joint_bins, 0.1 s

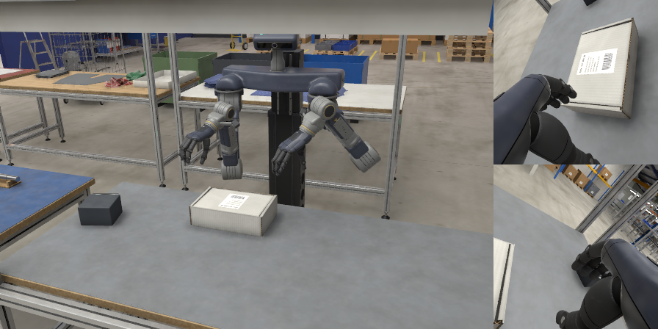R joints -22 32 4 127 144 103 -168, 476 -190 181, 35 -13 -93, 86 -34 37, 60, tips 15 10 124, 21 84 125, 4 84 125, -12 85 122, -27 87 109. L joints 45 68 -44 98 77 -100 -12, 483 184 197, 0 0 -100, -62 78 0, 90, tips 15 6 124, 21 -100 125, 4 -100 126, -13 -100 122, -28 -99 105. Torso joints 489. Base. Camera 1872 579 793, -86 -34 -37, -36 93 -3

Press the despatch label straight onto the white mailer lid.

done
